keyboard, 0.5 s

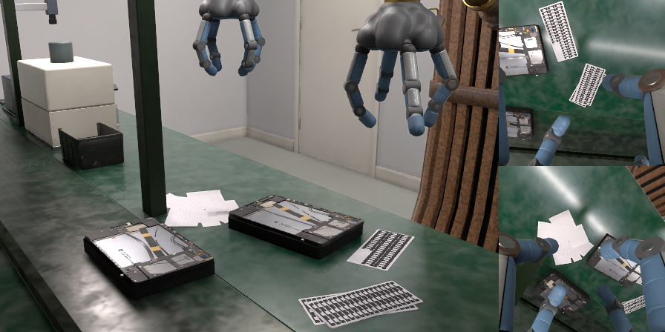R -45 150 1290, 0 100 0, 57 0 -82, 85, tips 0 -57 178, 48 0 177, 0 48 177, -48 0 177. L 235 188 894, 0 100 -1, 100 0 -4, 73, tips 0 52 179, 140 0 162, 0 -40 179, -140 0 162. Camera 478, 0 29 96, 100 1 0

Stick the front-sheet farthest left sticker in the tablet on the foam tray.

R> a12 r7 w7 z5 thumb 0 -1 1 index 8 0 2 middle 0 8 2 ring -8 0 2 L> a8 f1 w27 e27 x47 thumb 0 -20 0 middle 0 18 0
